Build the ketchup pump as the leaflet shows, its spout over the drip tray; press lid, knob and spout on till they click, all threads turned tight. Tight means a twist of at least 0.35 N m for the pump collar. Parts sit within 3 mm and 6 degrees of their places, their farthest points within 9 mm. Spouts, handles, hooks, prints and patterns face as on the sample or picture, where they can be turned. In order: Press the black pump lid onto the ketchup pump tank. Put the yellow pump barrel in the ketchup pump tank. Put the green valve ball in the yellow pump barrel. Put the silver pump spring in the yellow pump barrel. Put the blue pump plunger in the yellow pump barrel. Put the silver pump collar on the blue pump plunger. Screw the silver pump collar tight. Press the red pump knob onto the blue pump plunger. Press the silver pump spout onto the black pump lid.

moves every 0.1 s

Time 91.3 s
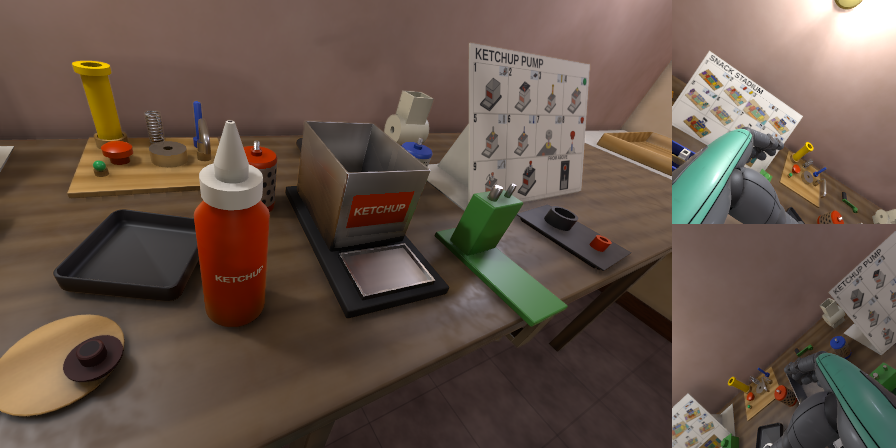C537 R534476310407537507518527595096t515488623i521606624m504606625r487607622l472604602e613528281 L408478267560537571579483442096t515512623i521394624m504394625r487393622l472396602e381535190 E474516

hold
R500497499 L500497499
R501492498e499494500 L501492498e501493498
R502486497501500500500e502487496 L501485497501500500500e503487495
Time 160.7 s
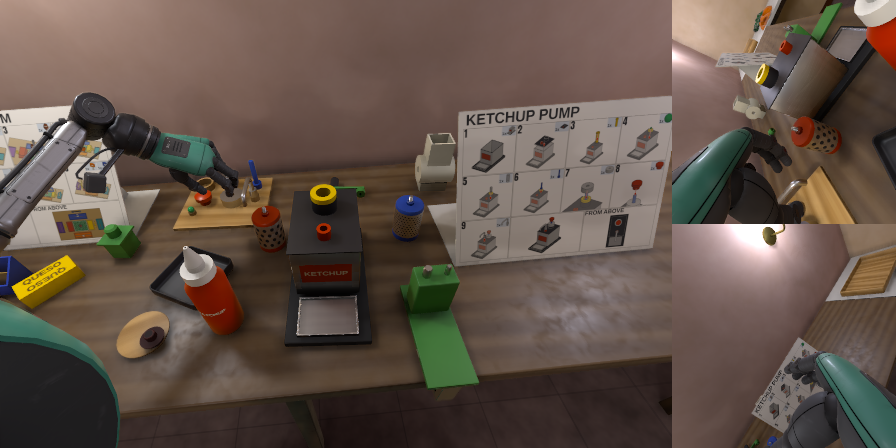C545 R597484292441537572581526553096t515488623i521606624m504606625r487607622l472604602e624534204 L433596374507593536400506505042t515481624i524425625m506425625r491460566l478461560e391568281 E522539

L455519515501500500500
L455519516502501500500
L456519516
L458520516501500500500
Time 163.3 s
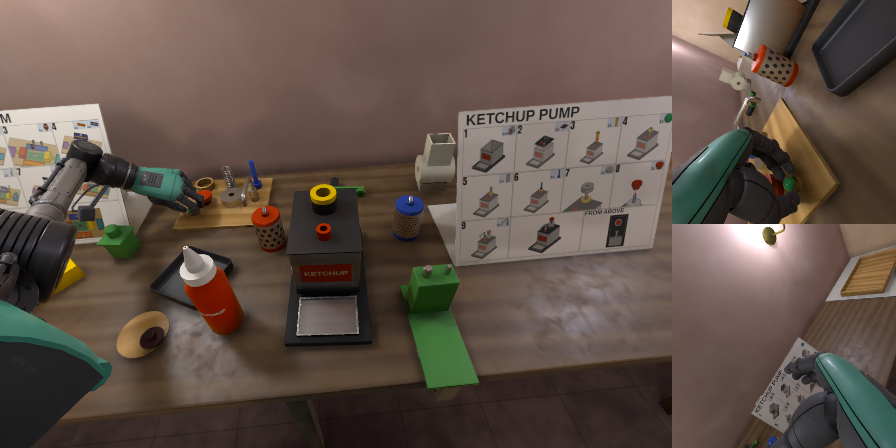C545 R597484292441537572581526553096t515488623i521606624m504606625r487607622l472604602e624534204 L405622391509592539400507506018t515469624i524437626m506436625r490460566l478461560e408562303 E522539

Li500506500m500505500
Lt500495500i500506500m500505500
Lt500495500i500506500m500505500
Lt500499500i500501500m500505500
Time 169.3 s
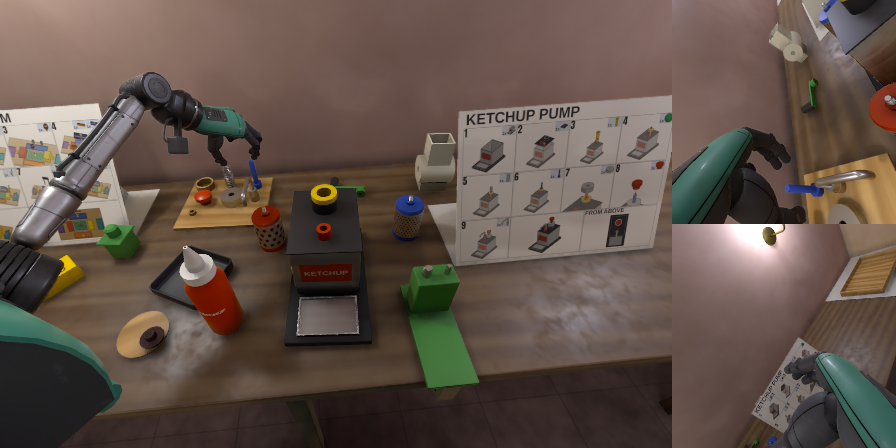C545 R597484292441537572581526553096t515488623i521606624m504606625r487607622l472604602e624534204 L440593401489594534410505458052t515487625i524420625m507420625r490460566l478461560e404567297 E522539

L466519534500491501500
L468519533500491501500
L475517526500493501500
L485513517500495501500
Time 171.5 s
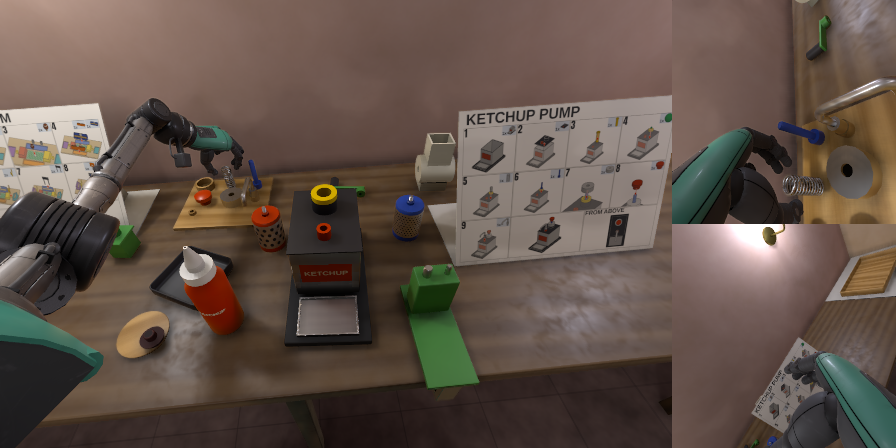C545 R597484292441537572581526553096t515488623i521606624m504606625r487607622l472604602e624534204 L424611417483594531416503446037t515479625i524427625m507427625r490460566l478461560e418563309 E522539

L498510503t500495500i500505500m500505500
L499505502t500495500i500505500m500505500
Lt500495500i500505500m500505500
Lt500494500i500505500m500505500
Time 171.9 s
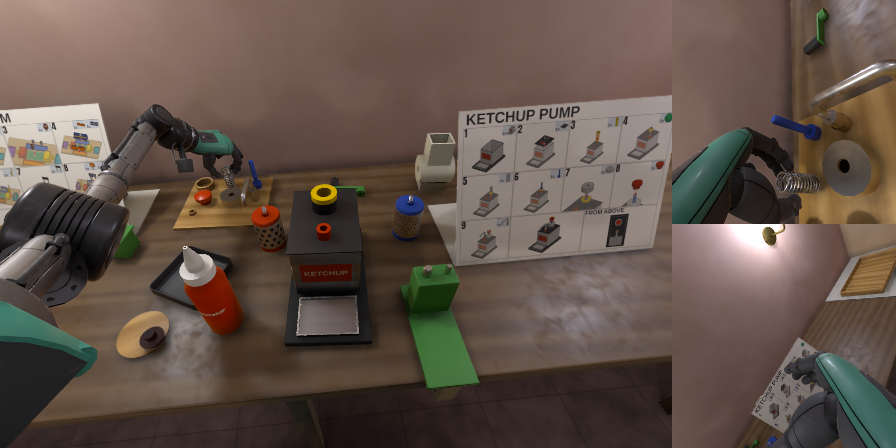C545 R597484292441537572581526553096t515488623i521606624m504606625r487607622l472604602e624534204 L423613418483593531416503446025t515473625i524433625m507433625r490460566l478461560e421561311 E522539

Lt500494500i500505500m500505500
Lt500495500i500505500m500505500
Lt500500499i500500499m500505500
Lt500494498i500502499m500502499
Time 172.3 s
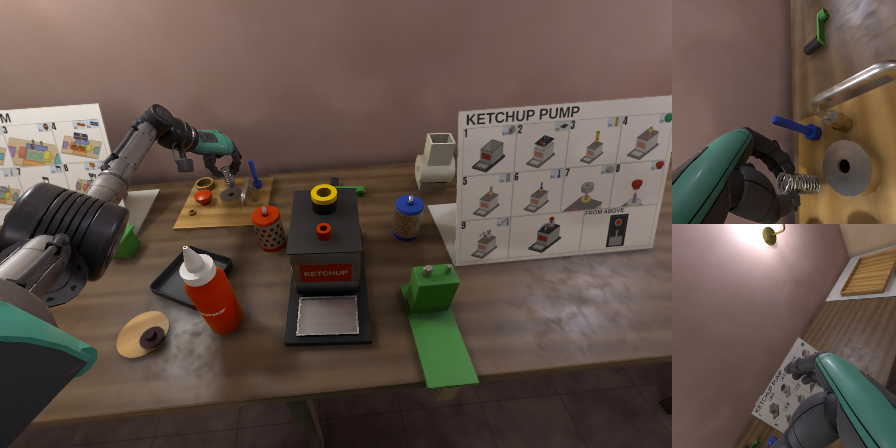C545 R597484292441537572581526553096t515488623i521606624m504606625r487607622l472604602e624534204 L423613418483593531416503446020t515471625i524436626m507438626r490460566l478461560e421561311 E522539

Lt501489497i499504499m499502498r500500498l500500498
L500495500t501488497r500500497l501500497
L500489500m500503498
L500485500t501491498r500500497l501499497
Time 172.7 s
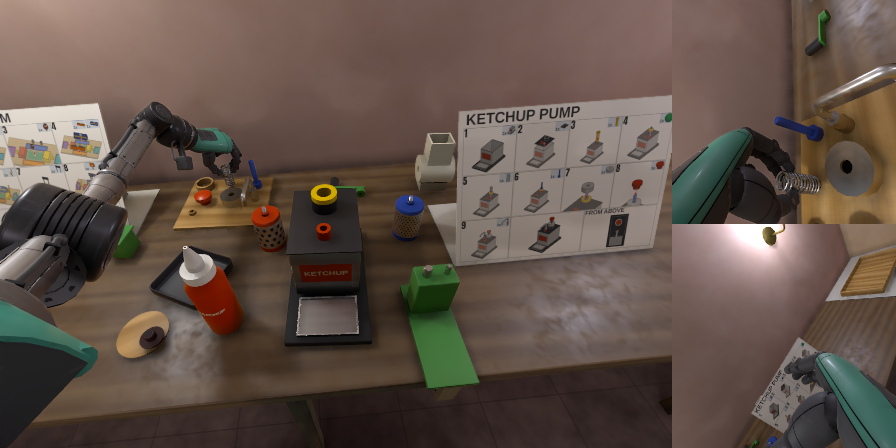C545 R597484292441537572581526553096t515488623i521606624m504606625r487607622l472604602e624534204 L423611418483594531416503446018t515469624i524435626m506437625r490460563l479461557e420561310 E522539

L500481499499501501500i499506498m500505498r500500497
L504473496499503501500l500500498
L510466491498506501500r500500497l500500498
L519463483497508502500m500504499l500500498
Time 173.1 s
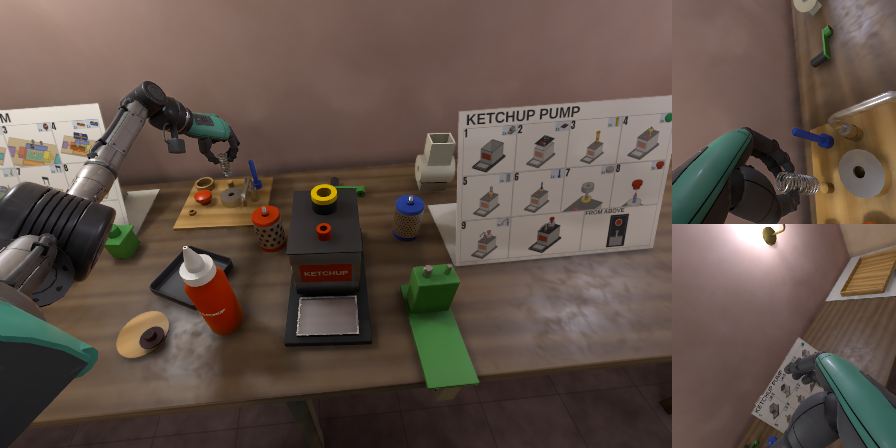C545 R597484292441537572581526553096t515488623i521606624m504606625r487607622l472604602e624534204 L425601416483594530414501450018t515470625i524436625m506437625r490460560l479460555e417560309 E522539

L526463477497509503500t501489497r500499497l500499498
L533468471497510503500t501488496i499506498m500505498l500499498
L536473468497510503500t501487496l500499498
L538477467497509503500r500499499
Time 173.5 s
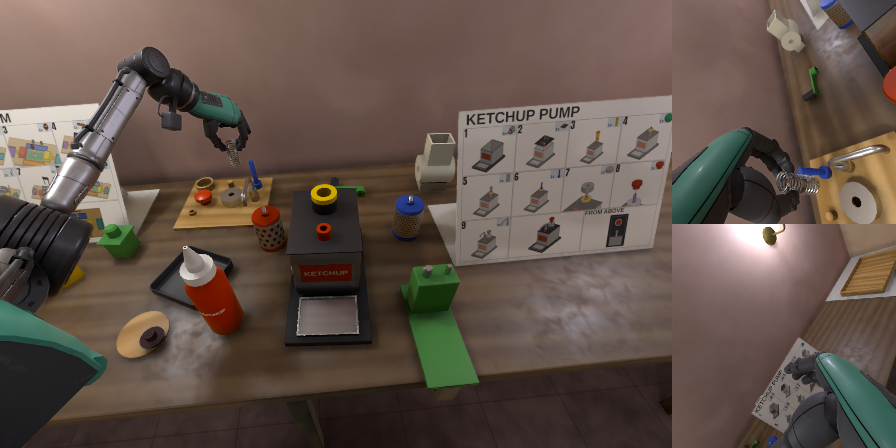C545 R597484292441537572581526553096t515488623i521606624m504606625r487607622l472604602e624534204 L438587405483594529408495462018t515469624i524436625m506437625r490459557l478459552e411562305 E522539

L539480467497508502500t501488497l500499499e492500494
L540482466497508502500
L541484465497509502500r499499499
L541485465497509502500
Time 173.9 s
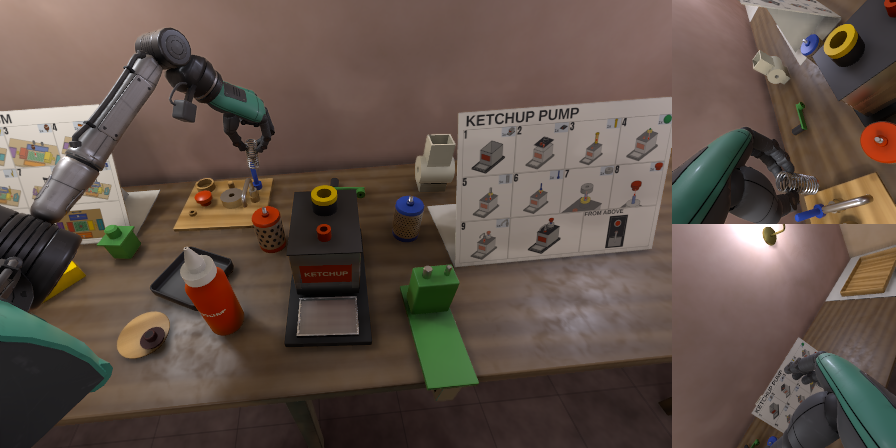C545 R597485292441537572581526553096t515488623i521606624m504606625r487607622l472604602e624534204 L455580390482594528404490474018t515469624i524436625m506437625r490458556l478458551e408563303 E522539

L541485465497508502500
L541486465497508503500
L542486465498508503500
L542486465498508503500
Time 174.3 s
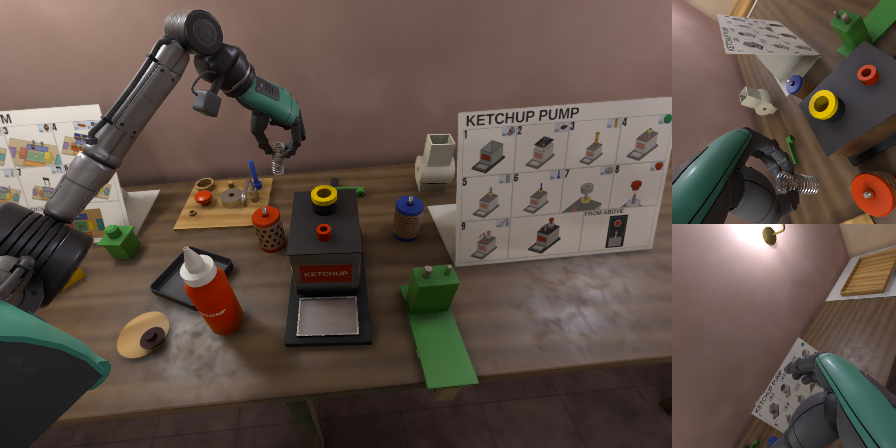C545 R597485292441537572581526553096t515488623i521606624m504606625r487607622l472604602e624534204 L473574375481594527402485486018t515469624i524436625m506437625r490458556l478458551e411563305 E522539

L541488465498509503500
L539490466498509503500
L536492469498508502500
L526497477498506502500
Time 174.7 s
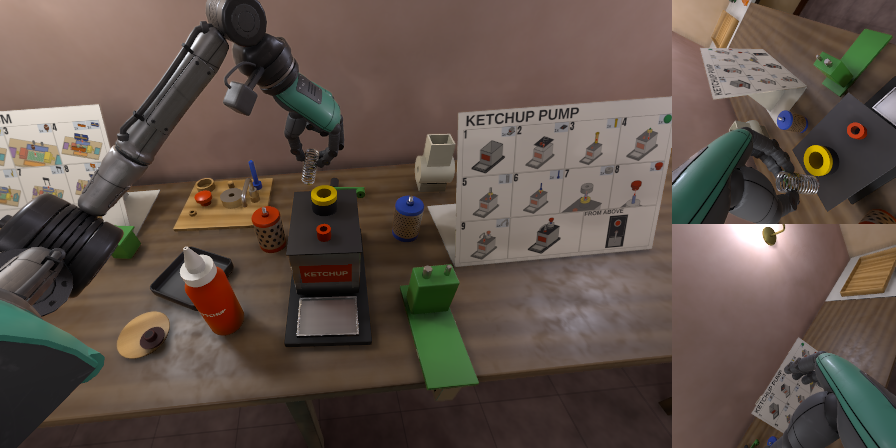C545 R597485292441537572581526553096t515488623i521606624m504606625r487607622l472604602e624534204 L489570360480594528402480498018t515469624i524436625m506437625r490458556l478458551e419564309 E522539

L516501486499504501500
L507502494499502500500
hold
hold
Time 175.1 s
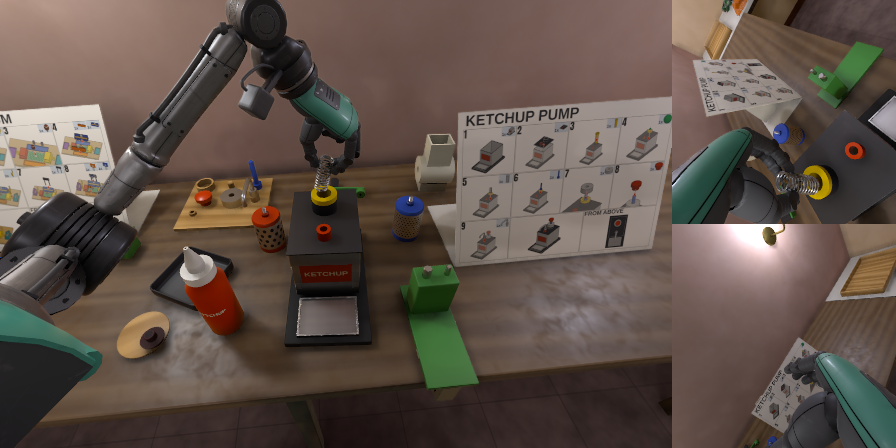C545 R597485292441537572581526553096t515488623i521606624m504606625r487607622l472604602e624534204 L493571356480594527402479502018t515469624i524436625m506437625r490458556l478458551e421565309 E522539

hold
L500500500
L500502501500500501500
L501504502
L501504502
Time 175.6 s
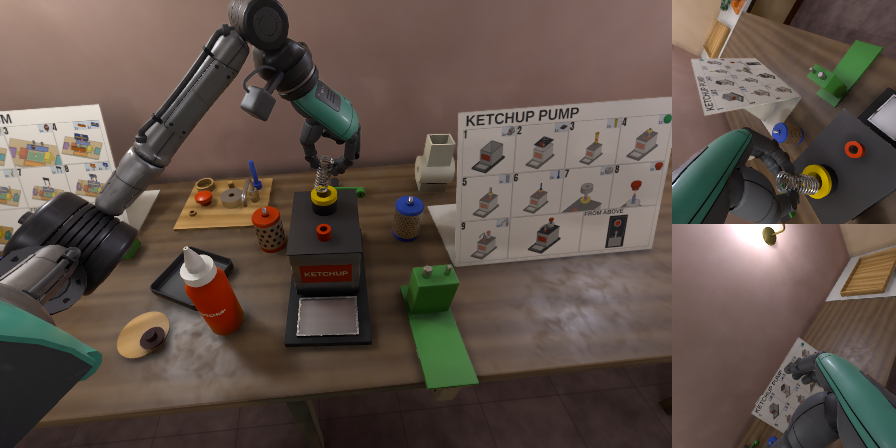C545 R597485292441537572581526553096t515488623i521606624m504606625r487607622l472604602e624534204 L494572357480594527402478502018t515469624i524436625m506437625r490458556l478458551e421565309 E522539

L501505501
L500505500
L501504500
L502503500
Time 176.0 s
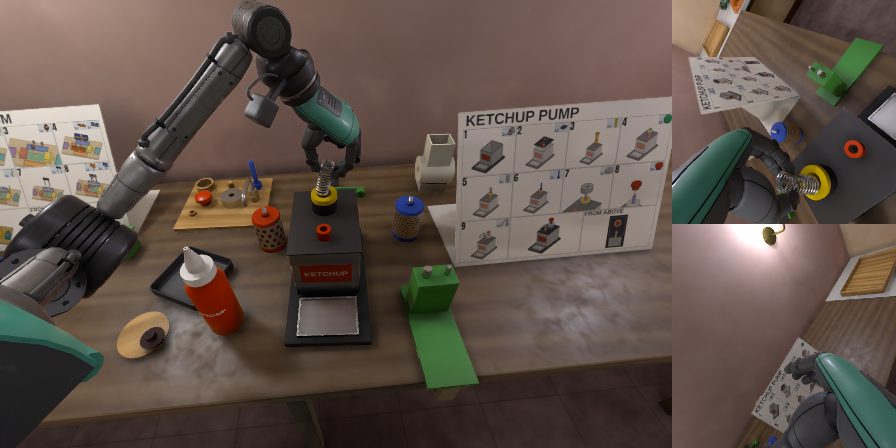C545 R597485292441537572581526553096t515488623i521606624m504606625r487607622l472604602e624534204 L494574357480594527402478502018t515469624i524436625m506437625r490458556l478458551e421565309 E522539

L504503499
L503503499
L501503500500500499500
L497503500500500496500
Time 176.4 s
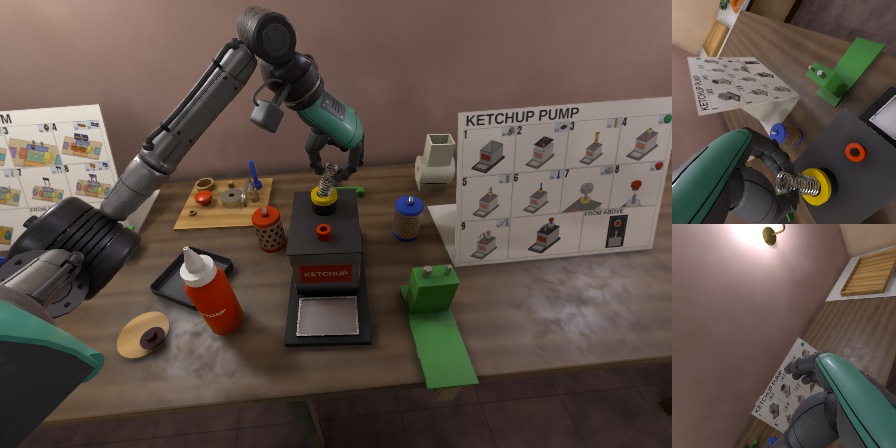C545 R597485292441537572581526553096t515488623i521606624m504606625r487607622l472604602e624534204 L495575357480594527402479503018t515469624i524436625m506437625r490458556l478458551e421566309 E522539

L494502500500500492500
L493503500500500490500
L493503500500500490500
L495504500500500491500
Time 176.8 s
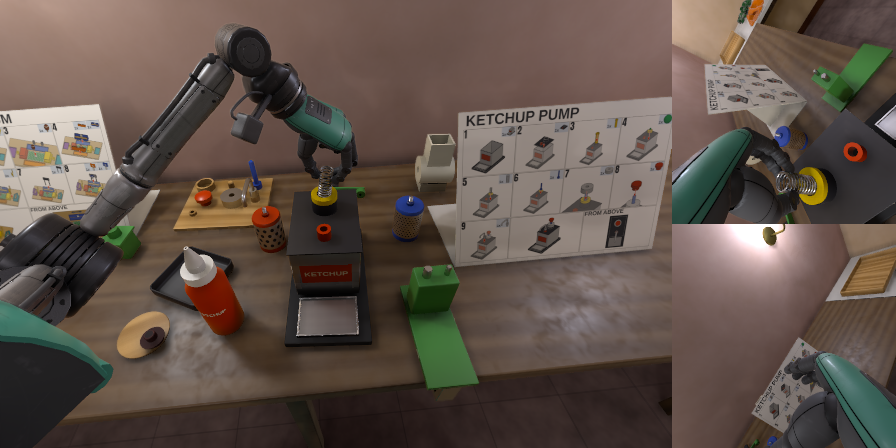C545 R597485292441537572581526553096t515488623i521606624m504606625r487607622l472604602e624534204 L493576357492596527400491503018t515469624i524436625m506437625r490458556l478458551e416569304 E522539

L495504500500500492500
L496504500500500494500
L496504500500500495500
L498505500
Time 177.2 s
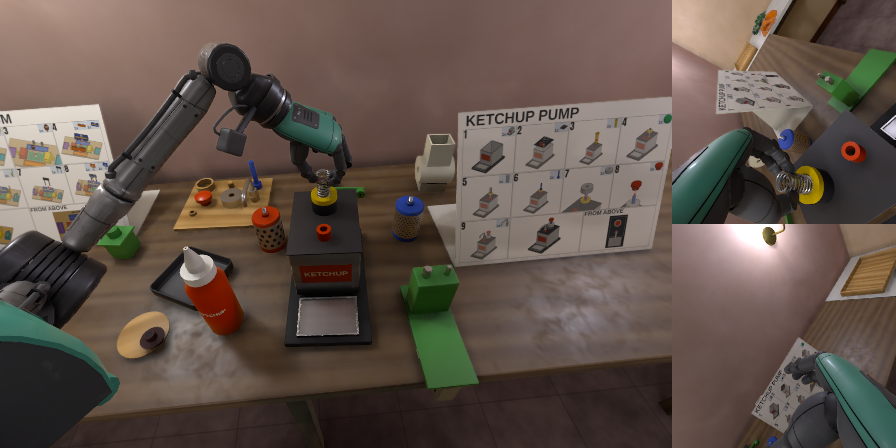C545 R597485292441537572581526553096t515488623i521606624m504606625r487607622l472604602e624534204 L492578357502596527400501503018t515469624i524436625m506437625r490458556l478458551e412571300 E522539

L499506500
L500506500
L500505500
L500503500
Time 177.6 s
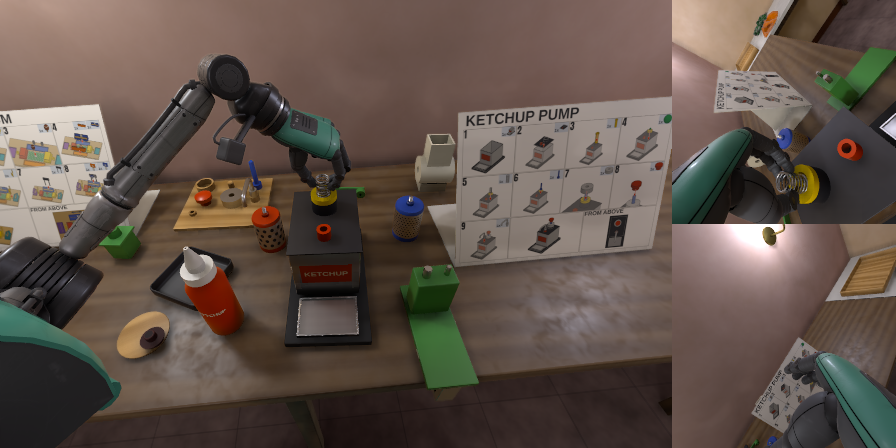C545 R597485292441537572581526553096t515488623i521606624m504606625r487607622l472604602e624534204 L491581357502596527400502503018t515469624i524436625m506437625r490458556l478458551e411572299 E522539

hold
hold
Lt501490498m500504499r500499500
Lt500496499i500502499m500502499
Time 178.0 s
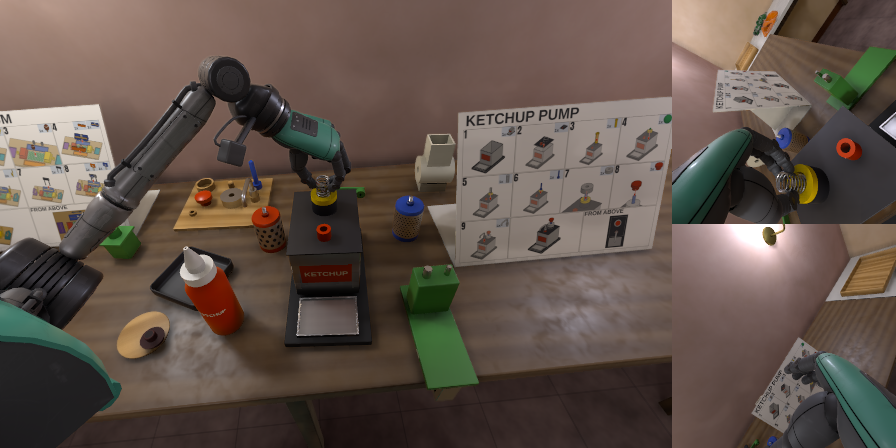C545 R597485292441537572581526553096t515488623i521606624m504606625r487607622l472604602e624534204 L491581357502596527400502503018t515470625i524436625m506437625r490457556l478458551e411572299 E522539

L500499499t500501500i500499500m500499500r500501500
Lm500499500r500501500
L500499500t500501500i500498500m500498500
Lt500502500i500497500m500498500
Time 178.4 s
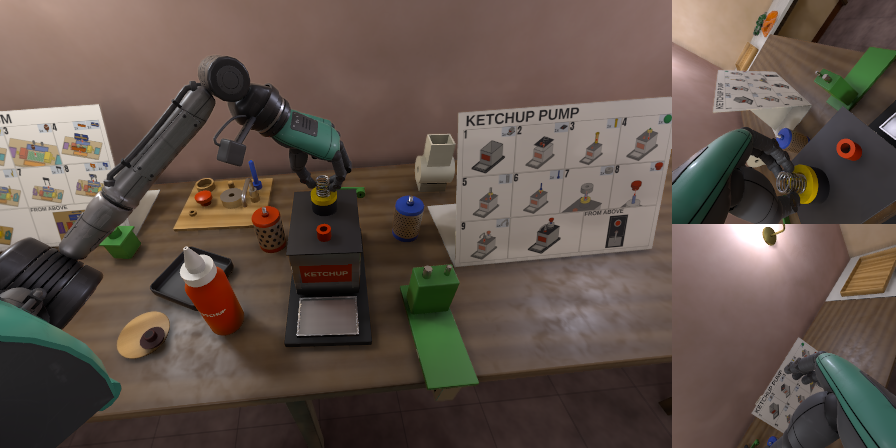C545 R597485292441537572581526553096t515488623i521606624m504606625r487607622l472604602e624534204 L491581357502596527400502503022t515471625i524434625m506435625r490458556l478458551e411572299 E522539

Lt500505500i500495500m500495500
Lt500510499i500490500m500490500r500502503l500500503
Lt500510499m500490500r500501506l501502505
Lt500507500i500495500r500501505l501502506
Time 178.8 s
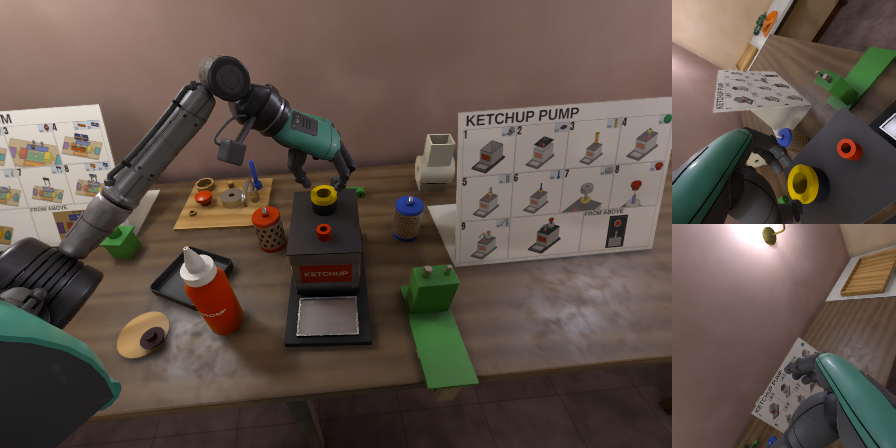C545 R597485292441537572581526553096t515488623i521606624m504606625r487607622l472604602e624534204 L491581357502596527400502503041t515481624i524424625m507425625r490460560l478459555e411572299 E522539

Ll500501503
Lt500498500m500501500r500500505l500501504
L499495499t501495500i500501500
L499489498t500498500i500500501m500501500
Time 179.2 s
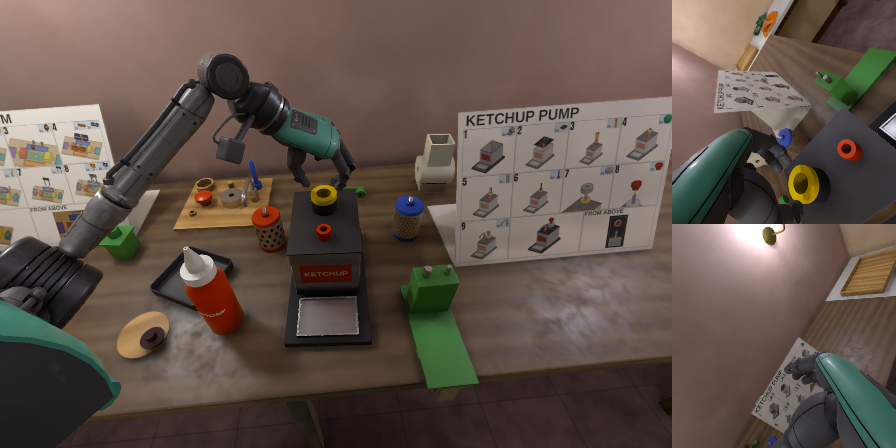C545 R597485292441537572581526553096t515488623i521606624m504606625r487607622l472604602e624534204 L491580357502596527400502503040t515480624i524424625m506425625r490460566l478461559e411572299 E522539

L490490506501498500500t500498500i500501500
L479496519501495500500t500501500i500502500m500501500
L471504530501493501500
L468508536502493501500
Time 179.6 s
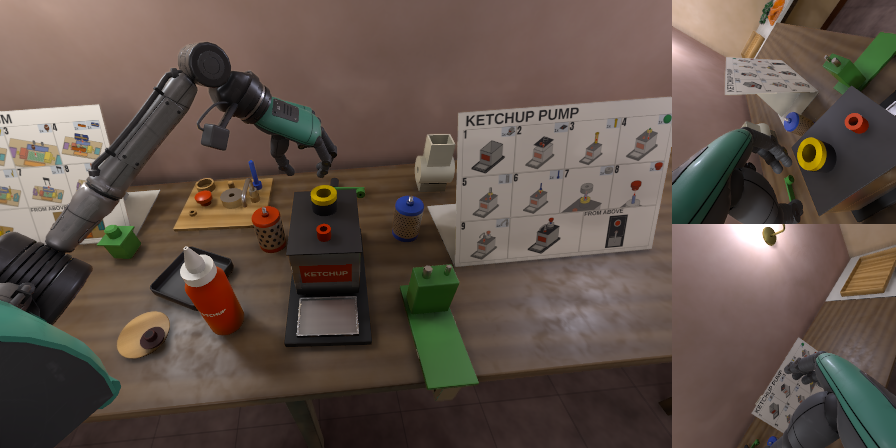C545 R597485292441537572581526553096t515488623i521606624m504606625r487607622l472604602e624534204 L482579366500596528400501495039t515480624i524426625m506426625r490460566l478461560e409570299 E522539

L467511537502494500500
L467512537502494500500
L468513537502494501500
L468513536502494501500
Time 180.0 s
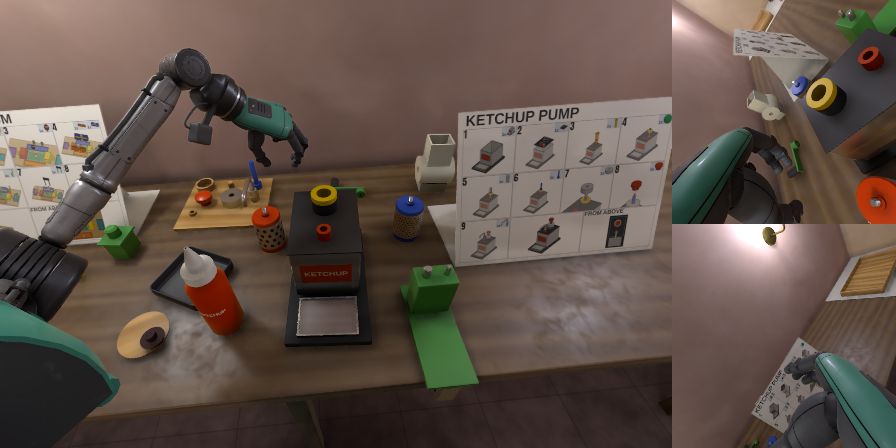C545 R597485292441537572581526553096t515488623i521606624m504606625r487607622l472604602e624534204 L470584380497595530401501488039t515480624i524426625m506426625r490460566l478461560e408569300 E522539

L468514536502494501500
L468514536502494501500
L469514536502494501500
L470514536502494501500
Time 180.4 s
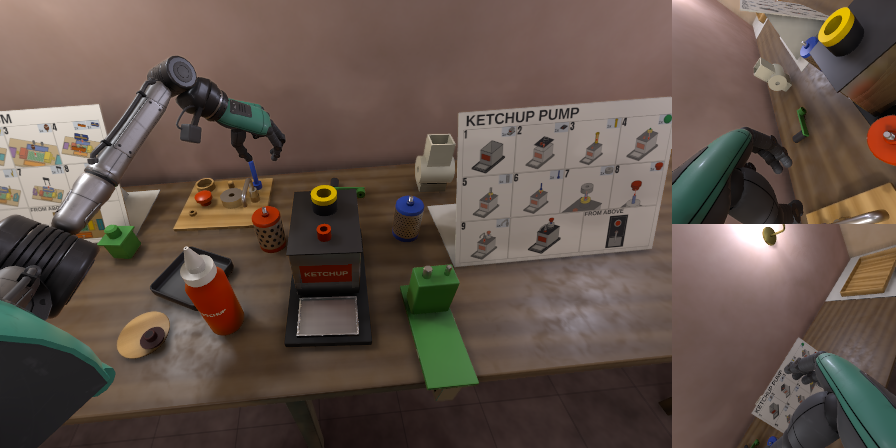C545 R597485292441537572581526553096t515488623i521606624m504606625r487607622l472604602e624534204 L454590398493595532402500478039t515480624i524426625m506426625r490460566l478461560e412567303 E522539

L471516535502494501500
L474517533502495501500
L480514525502496501500
L488511516501497501500
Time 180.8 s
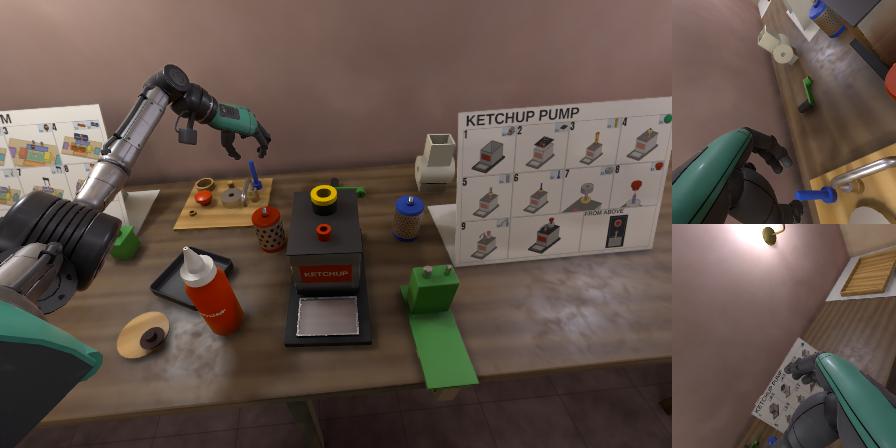C545 R597485292441537572581526553096t515488623i521606624m504606625r487607622l472604602e624534204 L444597411490594533404500471039t515480624i524426625m506426625r490460566l478461560e418563309 E522539

L495507507501498501500
L499502503
hold
hold
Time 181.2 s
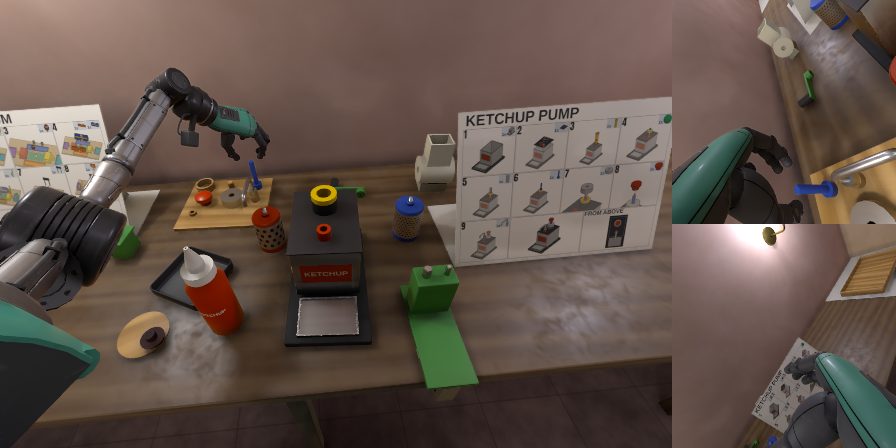C545 R597485292441537572581526553096t515488623i521606624m504606625r487607622l472604602e624534204 L443598412489594533405500470039t515480624i524426625m506426625r490460566l478461560e420562310 E522539

L499505502t500499500i500501500m500501500
L498512504t500495500i500505500m500505500
L499517506
L499519507t500495500i500505500m500505500
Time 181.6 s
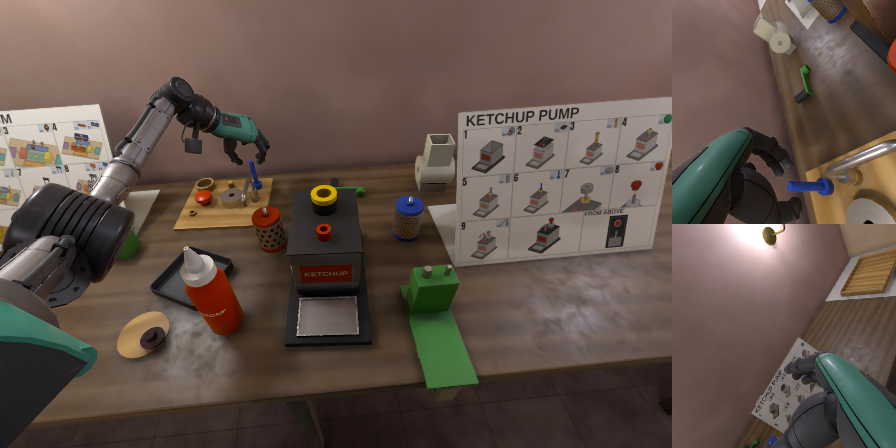C545 R597485292441537572581526553096t515488623i521606624m504606625r487607622l472604602e624534204 L443603414489594533405500470030t515476624i524431625m506431625r490460566l478461560e422562311 E522539

L499518507t500496500i500505500m500505500
L498515505t500496500i500505500m500505500
L499510503t500496500i500505500m500505500
L499505502t500496500i500505500m500505500
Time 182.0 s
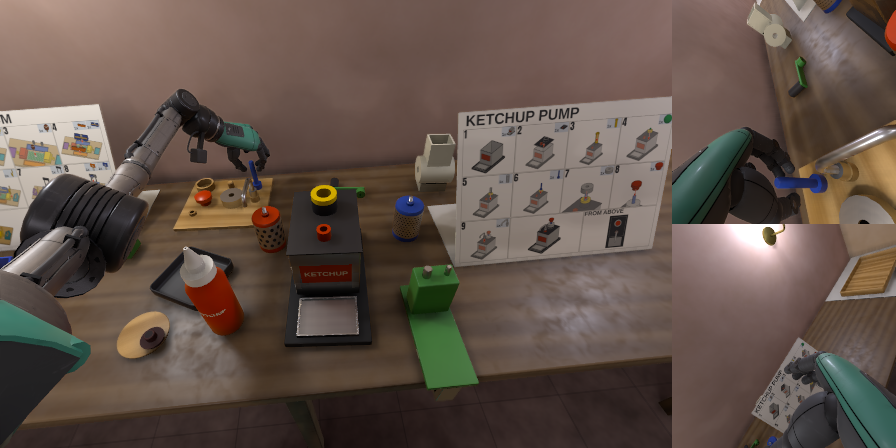C545 R597485292441537572581526553096t515488623i521606624m504606625r487607622l472604602e624534204 L442609416489594533405499470020t515472624i524437625m506437625r490460566l478461560e426560313 E522539

Lt500495500i500505500m500505500
Lt500496500i500505500m500505500
L500500500t500495500i500505500m500505500
Lt500495500i500505500m500505500
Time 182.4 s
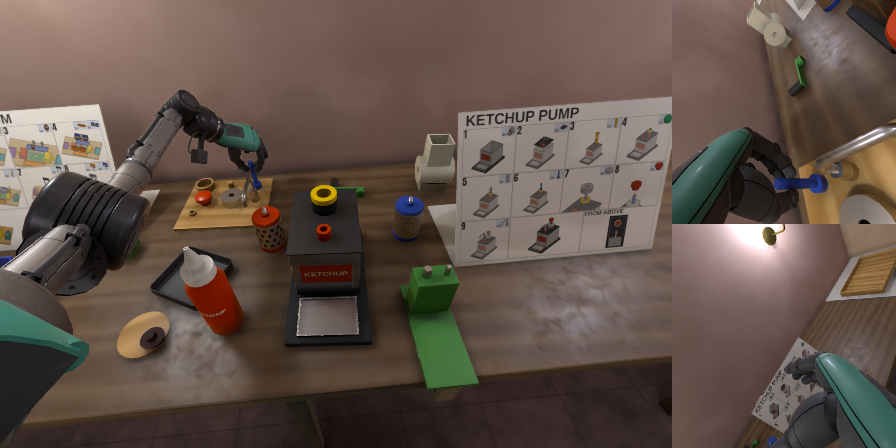C545 R597485292441537572581526553096t515488623i521606624m504606625r487607622l472604602e624534204 L442610417489594534405499470009t515467625i524442626m506443625r490460566l478461560e427560313 E522539

Lt500495500i500506500m500505500
Lt500500499i500501500m500503500
Lt500495498i499502499m500501499r500500499l501500499
L500499500t501492497i499502498m500501498r500500497l501500497
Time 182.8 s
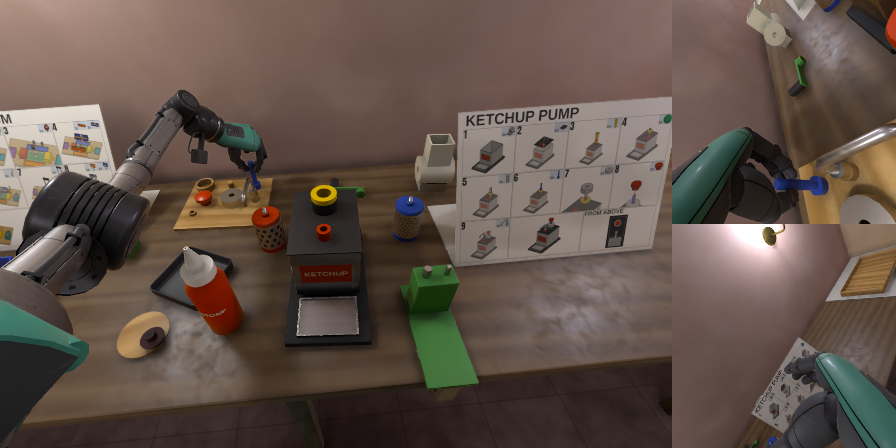C545 R597485292441537572581526553096t515488623i521606624m504606625r487607622l472604602e624534204 L442609417489594534405499470007t515466624i524444626m507445625r490460566l479461559e427560313 E522539

L500495500t501491498i499503499m500502499
L500489500t501493499i499504499r500500497
L500484499m499503499r500500497l500500498
L501478499500501500500l500500498
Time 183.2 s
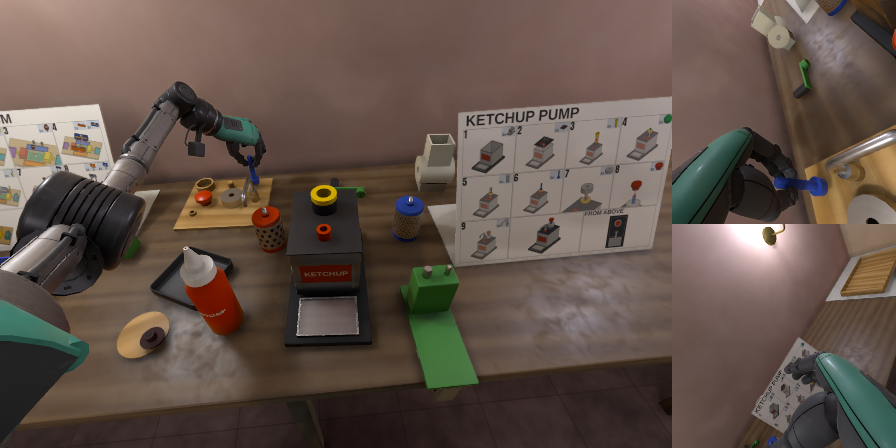C545 R597485292441537572581526553096t515488623i521606624m504606625r487607622l472604602e624534204 L442604416489594534405499470006t515465625i524444626m506444626r490460562l479461556e426559313 E522539

L503468496499503500500
L506457492499504500500r500499498l500499498
L511454485498505499500
L517456478498506499500
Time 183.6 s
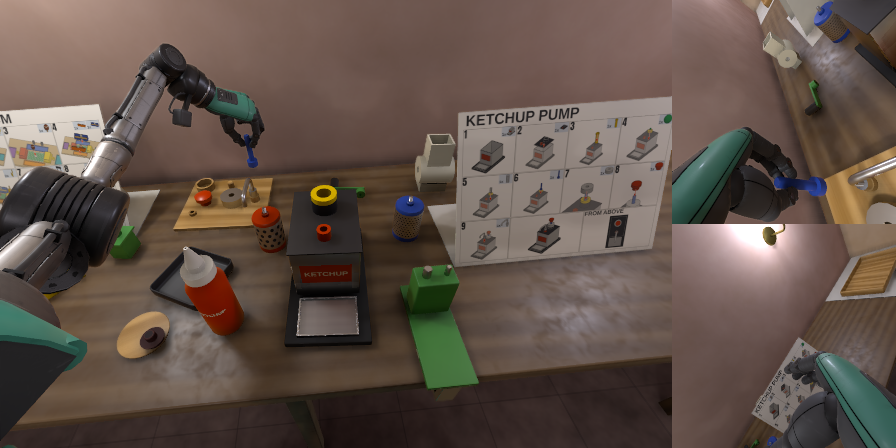C545 R597485292441537572581526553096t515488623i521606624m504606625r487607622l472604602e624534204 L446587412491594532403499476006t515465625i524443626m506445625r490459559l478460554e422557313 E522539

L523461472498506499500
L527467468498506500500e485505492
L529473465498506500500
L531478463498505499500
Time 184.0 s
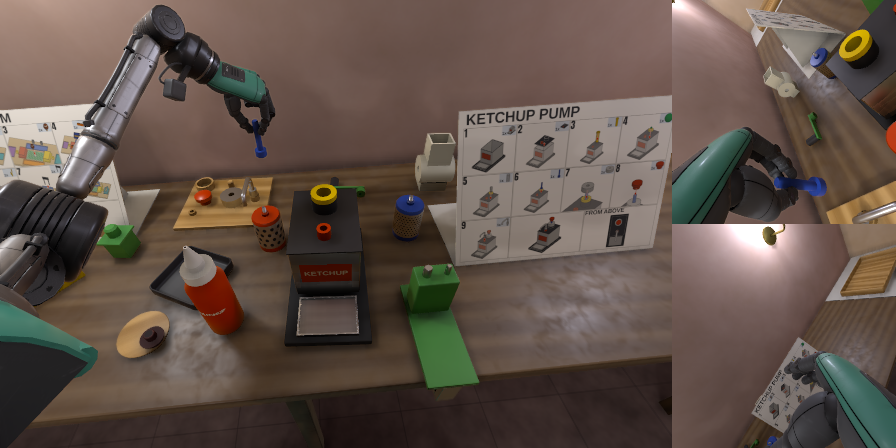C545 R597484292441537572581526553096t515488623i521606624m504606625r487607622l472604602e624534204 L457574397494595531401499485006t515465625i524443626m506445625r490459559l478459554e416559309 E522539

L533482461497505499500
L534486460497505499500
L534488459498505499500
L534489459498505499500
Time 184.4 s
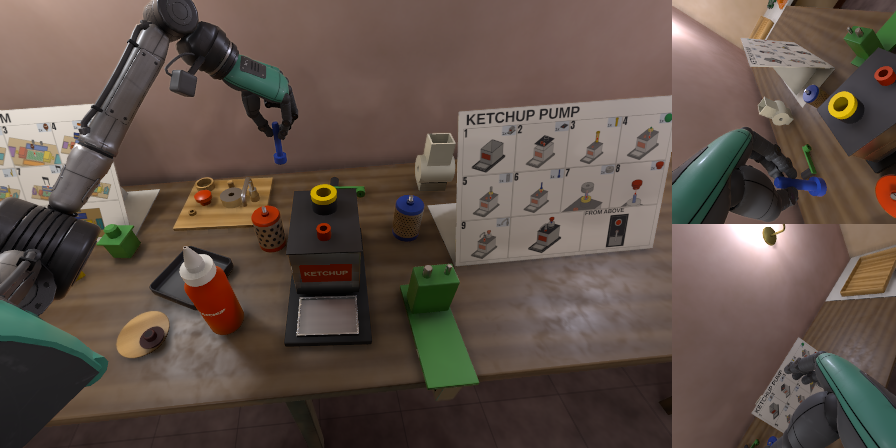C545 R597484292441537572581526553096t515488623i521606624m504606625r487607622l472604602e624534204 L472568380497596529400499492006t515465625i524443626m506445625r490459559l478459554e413563306 E522539

L534490460498505499500
L534491460498505499500
L534493461498505500500
L531496463498505500500
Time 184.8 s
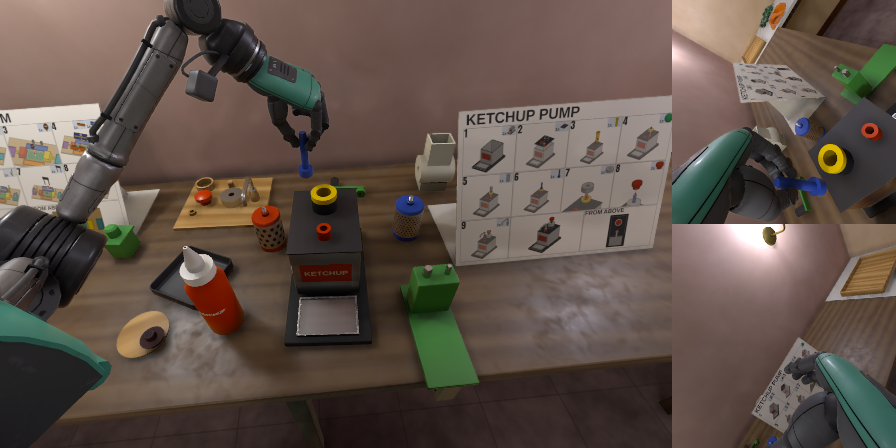C545 R597484292441537572581526553096t515488623i521606624m504606625r487607622l472604602e624534204 L486565363499596527400499499006t515465625i524443626m506445625r490459559l478459554e414565305 E522539

L523499473498504499500
L514503484
L506503493499501500500t500494498i499505498r500499499
L501501498499501500500
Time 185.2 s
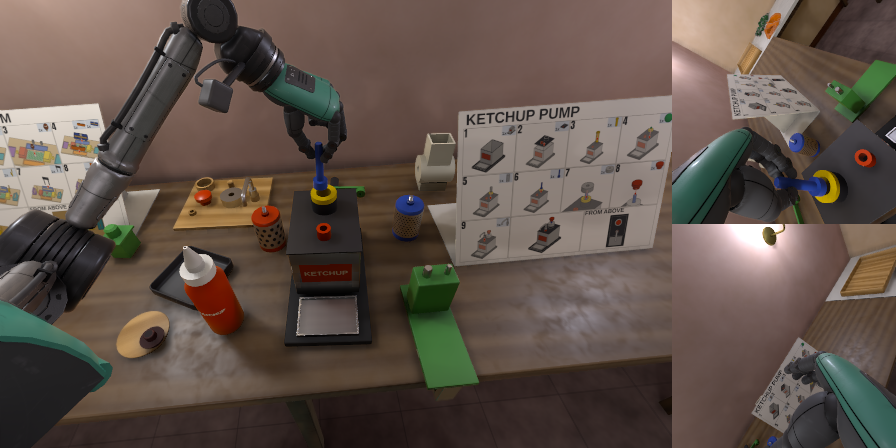C545 R597484292441537572581526553096t515488623i521606624m504606625r487607622l472604602e624534204 L491566356500597526400499502006t515465625i524444626m506445625r490459559l478459554e415567305 E522539

L500499500
hold
hold
L500501500
L501502501
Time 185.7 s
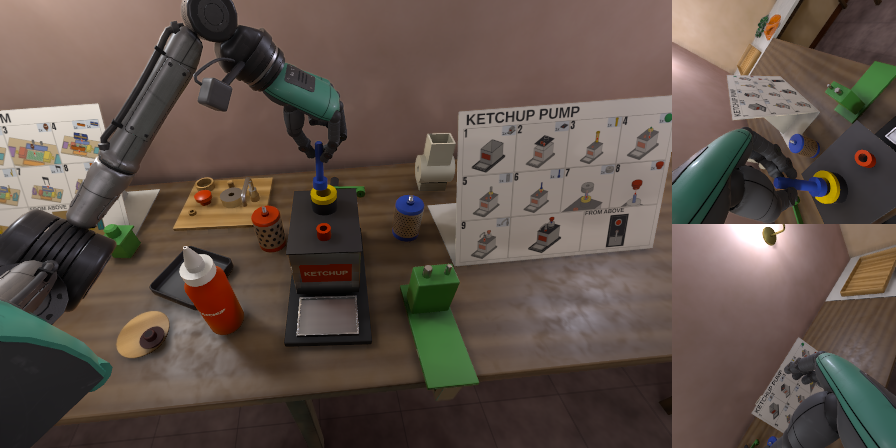C545 R597484292441537572581526553096t515488623i521606624m504606625r487607622l472604602e624534204 L491566356500597525400500503006t514465624i524444626m506445625r490458559l478460554e415567305 E522539

L502503501
L502503501
L502504501
L501504501
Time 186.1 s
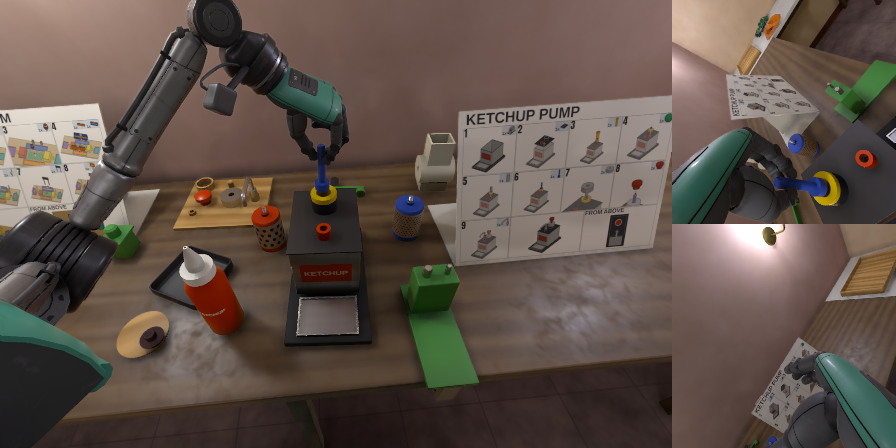C545 R597484292441537572581526553096t515488623i521606624m504606625r487607622l472604602e624534204 L492567357500597525400500503006t514465624i524444626m506445625r490458559l478460554e416568305 E522539

L500505501
L500505501
L500505500
L500504499
